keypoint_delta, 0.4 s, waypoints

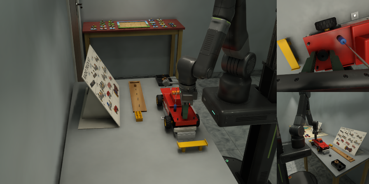R 201 673 1072, 0 100 1, 5 -1 100, 34. Base. Camera 776, 0 47 88, 100 0 0

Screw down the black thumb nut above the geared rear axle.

R499500501498499511505500487 B500500500
